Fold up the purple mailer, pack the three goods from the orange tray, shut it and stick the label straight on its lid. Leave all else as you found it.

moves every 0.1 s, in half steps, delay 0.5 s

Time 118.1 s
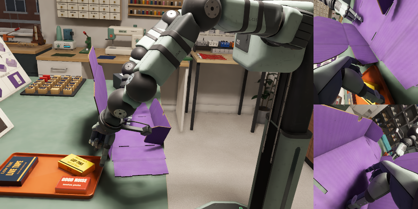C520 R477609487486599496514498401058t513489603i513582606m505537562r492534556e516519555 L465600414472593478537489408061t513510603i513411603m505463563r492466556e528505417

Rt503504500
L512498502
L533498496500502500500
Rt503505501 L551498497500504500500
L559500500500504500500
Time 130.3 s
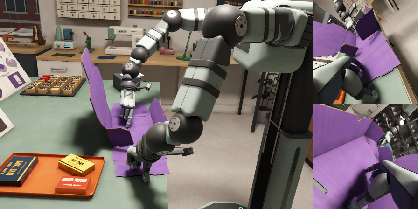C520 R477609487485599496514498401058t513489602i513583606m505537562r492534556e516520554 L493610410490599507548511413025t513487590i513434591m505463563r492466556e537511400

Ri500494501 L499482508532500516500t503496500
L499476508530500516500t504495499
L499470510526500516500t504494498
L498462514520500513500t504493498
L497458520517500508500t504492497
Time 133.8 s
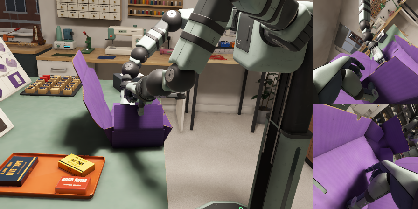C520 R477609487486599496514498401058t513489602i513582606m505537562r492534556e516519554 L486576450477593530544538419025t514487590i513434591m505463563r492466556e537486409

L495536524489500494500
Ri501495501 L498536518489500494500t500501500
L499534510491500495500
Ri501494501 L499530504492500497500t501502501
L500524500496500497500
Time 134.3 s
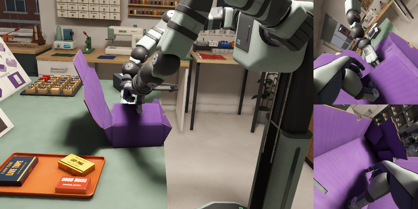C520 R477609487486599496514498401058t513489602i513583606m505537562r492534556e516519554 L484583461485597517547523415025t516486590i513434591m505463563r492466556e531485422

hold
Lt501503501
hold
Ri501493502 Lt500503501
hold
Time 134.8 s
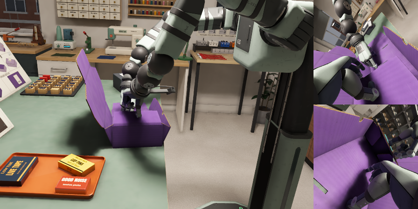C520 R477609487485599496514498401058t512489602i513583605m505537562r492534556e516520554 L484588463488599510548514413024t516485590i513434591m505463563r492466556e529486428

Ri501492502 Lt499504502
Ri502492501
Ri502493501
Lt500504502
hold
hold
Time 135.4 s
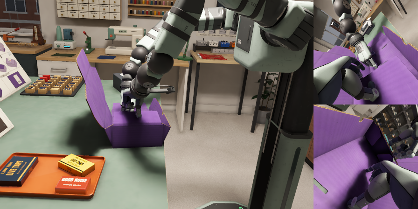C520 R477609487485599496514498401058t512489602i512583606m505537562r492534556e516520554 L484588463489599509548514413025t516486590i513434591m505463563r492466556e529486428

hold
Ri502492502 Lt499504502
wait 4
Lt499504502
hold
hold
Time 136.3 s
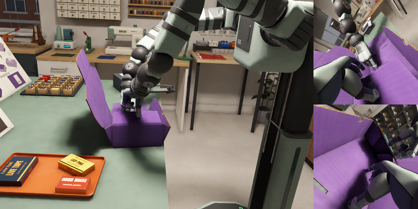C520 R477609487485599496514498401058t512489602i513583606m505537562r492534556e516520554 L484588463489599509548514413026t515487590i513434591m505463563r492466556e529486428

hold
Ri502493501 Lt498503502
hold
hold
hold
hold
Ri502492502
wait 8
Lt498504502
hold
hold
L503494474511500506500
L508468453521500511500
L511452437526500514500
L513450433522500513500t500501501
L516460427519500511500
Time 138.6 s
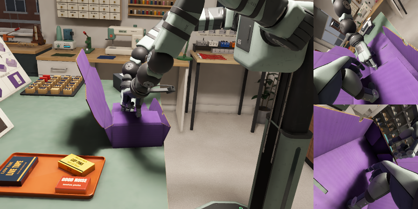C520 R477609487485599496514498401058t512489602i513583605m505537562r492534556e516520554 L484588463489599509548514413026t514487590i513434591m505463563r492466556e529486428

L516472425513500508500t501498500
Ri501493501 L515484421509498505500t501497499
L515490421506496503500t500497498
L515494421502494502500
L515496421498492500500
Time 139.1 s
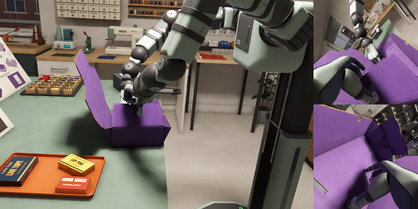C520 R477609487486599496514498401058t513489602i514583606m505537562r492534556e516519555 L486578449480594526546533417029t513491592i513434591m505463563r492466556e537485411

L512492423496484497500
L510486429495480495500
Ri500492502 L506488456496486497500
hold
hold
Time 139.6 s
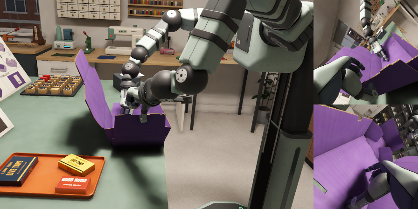C520 R477609487486599496514498401058t513489602i514583605m505537562r492534556e516519555 L490575427476593529548537420026t513487591i513434591m505463563r492466556e545487399

hold
Ri501493501
Ri501494501
hold
Ri501495501
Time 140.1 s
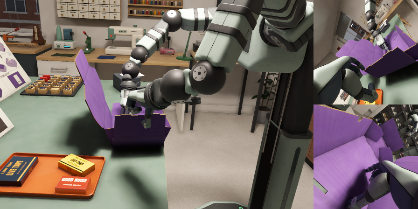C520 R477609487486599496514498401058t513489602i513582606m505537562r492534556e516519555 L491573417475594524556535425026t513487591i513434591m505463563r492466556e550484396

hold
hold
Ri500495501
hold
hold
hold
Ri501496501
hold
hold
hold
hold
Ri500497501
hold
Ri500497500
Ri500498500
Ri500499500
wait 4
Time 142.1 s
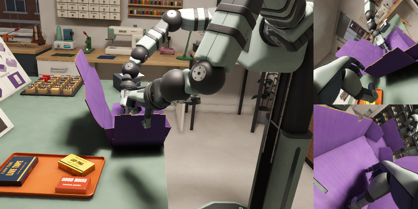C520 R477609487486599496514498401058t513490602i513583606m505537562r492534556e516519554 L491573417475594524556535425026t513487591i513434591m505463563r492466556e550484396

hold
hold
Ri501499500
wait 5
Ri501498501
Ri501497501
hold
hold
R507480511502504498500i500497501 L499492540497486494500i500499500
R507442523502508498500e497454538 L497484580494474487500t499504501i499496501
R504418545500508498500t500500501i500501500e504440557 L500478603492468485500t499508505i499492505
R510422572501504494500t497498501i499506498e511444568 L504476603492468485500t500511509i500490509
R515432583501500492500t497497501i500508498e516448565 L505478600492468485500t500512512i500489512
R517442585501500492500t498498500e520454563 L503482595492466485500t501511509i501492509
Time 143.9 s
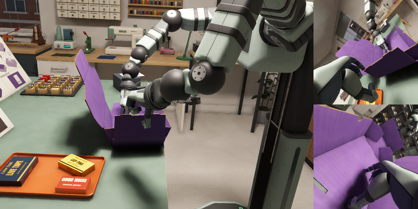C520 R477609487486599497514499401057t513490602i513583605m505537562r492534556e516518555 L491573418475594524557534425026t513487591i513434591m505463563r492466556e549482398

R527458584501500492500i500503499e525464568 L498492593492462485500t501509505i501493505
R539472588501500492500t499499500 L494506588492458483500t500509500i500493500
R553488586501500492500 L490526573494454483500i500494499
R564498581501500494500 L486546557496450485500
R569504576501500494500 L483564540497450490500
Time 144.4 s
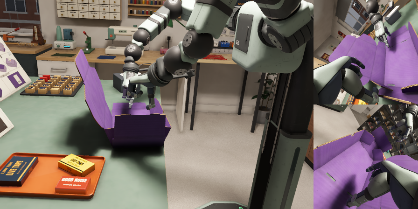C520 R479591502490599499509500400058t514491604i513587604m505537562r492534556e519503573 L491568443483598512580520444046t513500602i512420603m505463563r492466556e546465421

R567510572501500494500 L484578526497452492500e453562562
R560536552503500494500 L490588513499466494500e448574527
R549564527505498495500 L496592503501480496500e448584499
R534584501506498497500 L499596496e450588485
R522586485506500501500 L501590496e458584484
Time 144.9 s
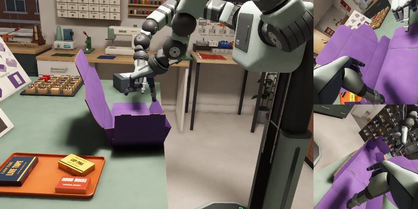C520 R492587524496600499509500400060t513490603i513589604m505537562r492534556e529497592 L488574462495600502598506480060t513510603i513412604m505463563r492466556e540465454

R512558485 L503556496
R507522495 L504520499
R504500501500500500500
Rr499500500
hold
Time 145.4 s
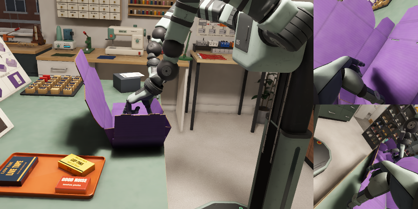C520 R505601533500600502510502401060t513490603i513589604m505537562r492534556e530504596 L486598465499600501600501501061t513511603i513411604m505463563r492466556e527486455

hold
hold
R500500498 L503500496
R501500496 L505498495
hold
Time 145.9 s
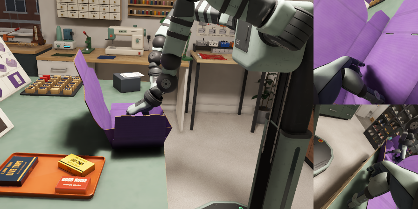C520 R506606533500600503510503401060t513490603i513589604m505537562r492534556e529506595 L486603465498600500600502501061t513511603i513411604m505463563r492466556e526488455

Rr500501500
L500500498
hold
hold
hold
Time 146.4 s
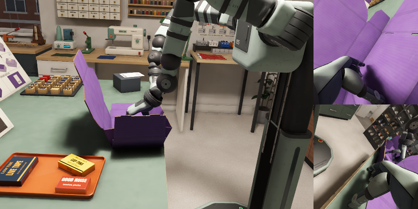C520 R505606532500600503510503401060t513490603i513589604m505537562r491534556e529506595 L486603464498600500600502501061t513511603i513411604m505463563r492466556e526488455

Rr501500500
hold
hold
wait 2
Rr500499501
hold
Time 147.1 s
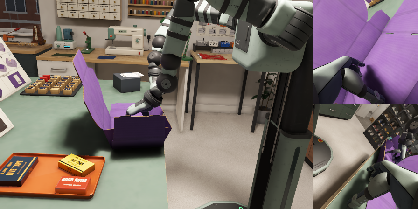C520 R505606532500600503510503401060t513490603i513589604m505537562r492534555e529506595 L486603464498600501600502501061t513511603i513411604m505463563r492466556e526488454

Rm500499501
Rr499500500
hold
hold
Rm500500499
hold
Rm500501499
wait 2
Rr500501499 L502504498
L503510496
L501516494500498500500
L499516494
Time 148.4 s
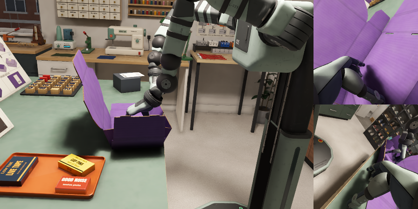C520 R505606532500600503510503401060t513490603i513589604m505537562r491533556e529506594 L486603464498600501600502501061t513511603i513411604m505463563r492466556e526488455

L501514496
L503514496
Rr500500501 L501514496500498502500
Rr500499501 L501518496
R500500498 L503520496t500498501
hold
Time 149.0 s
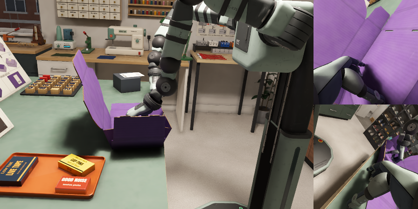C520 R505606532500600503510503401060t513490603i513589604m505537562r492534555e529506594 L486606463499600500600501502061t513511603i513411604m505463563r492466556e525492454

L505518495t501496501i500498499
Lt501495501
Lt501494502
R480494495 Li500497499
R456486494500498500500 Lt501493502
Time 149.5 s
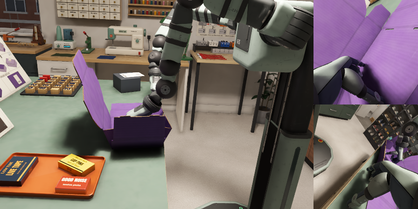C520 R506606532499600503510503401060t513490603i513589604m505537562r492534556e529506594 L485607463497600500600503503063t512514602i513412604m505463563r492466556e524493454

R443480488 Lt501492503i500497499
R444476480 Lt501492502i500497499
R452476469 Lt501491502
R459476460500500498500e481502463 Lt501491502
R468480451501500494500e480502457
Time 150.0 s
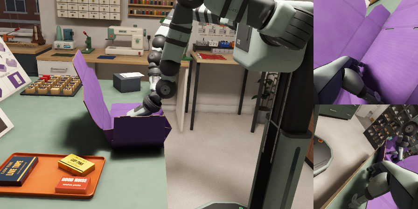C520 R503605532500600503510503401060t513490603i513589604m505537562r492533556e527506592 L485607463497600500600503503063t512514602i513412604m505463563r492466556e525493454

R477484442501500490500e478508453 Lt501491502
R488488438502500488500i499502499 Lt501490502
R500496437502502484500 Lt500492502
R516504442502502482500i499503499 Lt500493501
R525508447502500484500i500504499 Lt500494501i499500500
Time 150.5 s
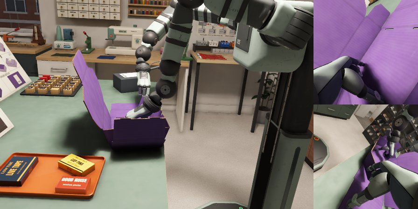C520 R490600525501600503511503401060t513490603i513587604m505537562r492533556e523505583 L486607463498600501600502503063t513512603i513410604m505463563r492466556e525493454

R523510465501500490500 Lt500495501
hold
R485494522498500512500 Lt500494501
R459484561496498528500
R450488588498500532500
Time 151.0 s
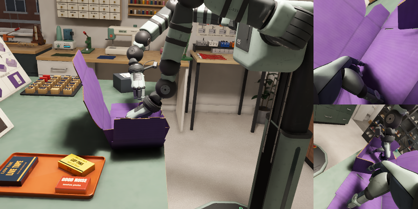C520 R491598511514599505511503401060t513490603i512588604m505537562r492533556e518508571 L486607463499600501600501503062t513512603i513410603m505463563r492466556e525493454

R451498594498500530500i500499500 Li499500500
R438508585497500526500
R422512570497502524500
R415514547498506528500e501528508
R416512527499508534500e499530504
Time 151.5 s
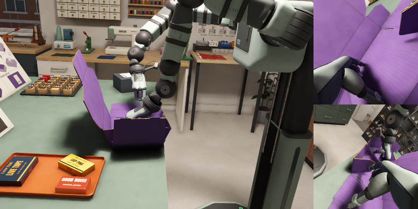C520 R487597516504600504511503401061t513490603i513591603m505537562r492533556e521505578 L485607463498600501600502503063t513512602i513410604m505463563r492466556e525493454

R418512509499508536500i500500501e496534497
R416512497499508536500
R408514480498508530500 Li500501500
R406516463499508520500
R440522433501506510500
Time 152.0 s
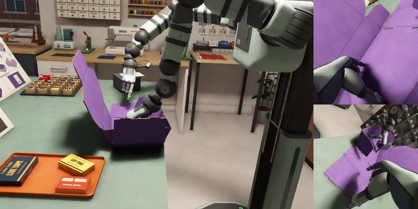C520 R468600535479598502507503400061t513490603i513589603m505537562r492533556e523509584 L485607463498600501600502502063t512512602i512411604m505463563r492466556e525493454

R487528414499504506500
R511522433 Li501501501
R511512465 Li501501501
Ri503508498
Ri503510497 Lt504493502i503502501
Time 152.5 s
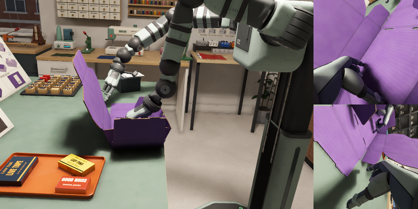C520 R444603531456590503500504400060t513490603i513587604m505537562r492533556e518520572 L485607463498600501600502503063t512513602i512410603m505463563r492466556e525493454

Ri503511497 Lt505493502
Ri503511496 Lt505493502i504503502
Ri503512496 Lt506493502i505503502
Ri504511496
Lt507493502i505504502
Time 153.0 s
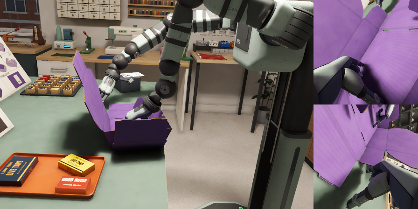C520 R444607522454589503497503400057t513490603i511582606m505537562r492533556e518523568 L485607463499600500600501503064t509513602i510410603m505463563r492466556e524493454

hold
Lt507494502i504504502
Ri503505498 Lt508494502i504505502
hold
Ri503504499
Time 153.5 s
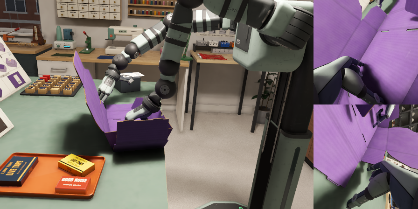C520 R444607522454589503498502400062t513490603i513591603m505537562r492533556e518523568 L485607462498600500600502503064t510513602i512410603m505463563r492466556e525493454

Lt509493502
Li503505502
Ri502505498
Li503506502
L505518507502500500500t509494501
hold
Lt509494501
Ri502507497 Li503507502
Lt510494501i503508502
Li503509503
Li503511503
Ri501508497 Li503512504
Li503513504
